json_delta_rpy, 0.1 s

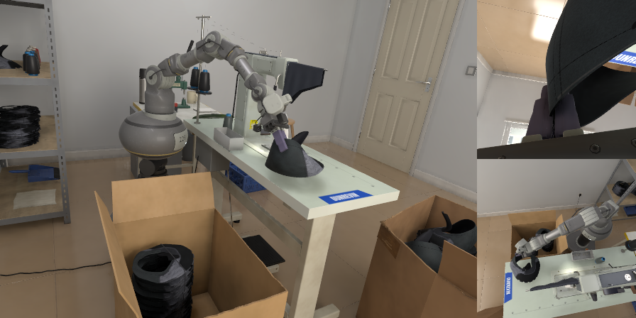R 711 -365 919, 53 -49 -69, 46 85 -25, 6. Camera 836 -1459 1250, -24 91 -34, 95 28 10

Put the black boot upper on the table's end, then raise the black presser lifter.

{"arm": {"position": {"x": 17.5, "y": 8.8, "z": -4.6}, "rotation": {"roll": -0.3, "pitch": 0.1, "yaw": -0.4}, "grip": 0.00}}
